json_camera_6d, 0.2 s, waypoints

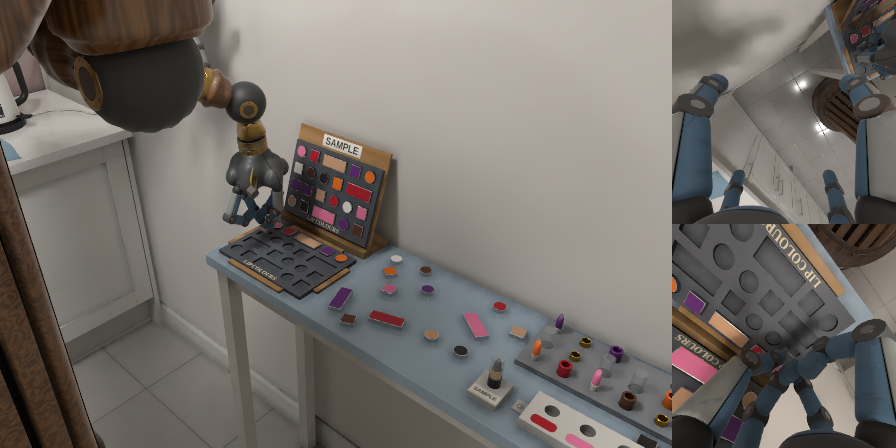R -157 -9 1294, 7 81 58, -74 -35 58, 7, tips 0 -9 179, 34 0 132, 0 18 178, 17 0 149. L -385 -356 1328, 0 86 51, 89 24 -40, 195, tips 0 110 179, 110 0 179, 0 -110 179, -110 0 179. Base. Camera 709, 0 -86 -52
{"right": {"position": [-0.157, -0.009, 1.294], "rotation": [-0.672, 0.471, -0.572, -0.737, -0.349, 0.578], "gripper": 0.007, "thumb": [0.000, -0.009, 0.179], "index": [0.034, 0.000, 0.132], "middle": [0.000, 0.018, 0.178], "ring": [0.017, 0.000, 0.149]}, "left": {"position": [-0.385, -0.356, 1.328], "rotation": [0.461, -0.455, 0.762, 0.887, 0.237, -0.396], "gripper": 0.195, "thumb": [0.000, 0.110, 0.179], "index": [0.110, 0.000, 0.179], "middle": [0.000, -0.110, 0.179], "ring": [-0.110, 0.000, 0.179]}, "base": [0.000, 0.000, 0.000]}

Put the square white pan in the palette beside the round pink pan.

{"right": {"position": [-0.162, -0.006, 1.301], "rotation": [-0.671, 0.472, -0.571, -0.738, -0.352, 0.576], "gripper": 0.000, "thumb": [0.000, -0.004, 0.176], "index": [0.035, 0.000, 0.132], "middle": [0.000, 0.010, 0.174], "ring": [0.017, 0.000, 0.149]}, "left": {"position": [-0.385, -0.356, 1.329], "rotation": [0.461, -0.456, 0.762, 0.888, 0.238, -0.395], "gripper": 0.195, "thumb": [0.000, 0.110, 0.179], "index": [0.110, 0.000, 0.179], "middle": [0.000, -0.110, 0.179], "ring": [-0.110, 0.000, 0.179]}, "base": [0.000, 0.000, 0.000]}
